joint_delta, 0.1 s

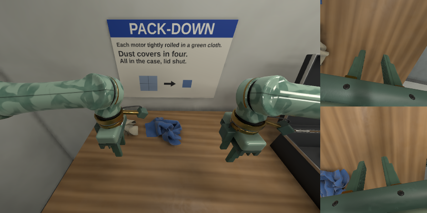R joints 109 55 -93 129 132 -109 18, 387 -209 194, 0 1 -100, -100 -2 0, 32. L joints 105 38 -91 120 131 -110 29, 408 131 188, -1 0 -100, -100 -2 1, 33. Torso joints 289. Base. Head 0 37. Camera 173 0 538, 80 0 -60, 0 -100 0

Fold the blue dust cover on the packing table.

R492488501485493501488500 L493492500483493500491500 B500500500
